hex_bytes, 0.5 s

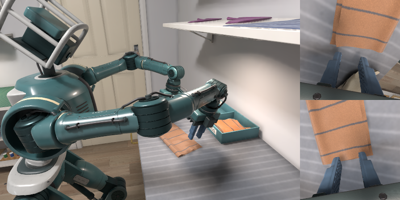R 147 434 643, -28 95 14, 88 20 43, 30. L 54 435 855, -23 97 1, -88 -20 -42, 30. Base. Camera 498, -3 39 92, 100 7 0

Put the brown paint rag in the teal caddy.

8247C67777558047D5BA17F68367718B17FC7EBBA8800800800
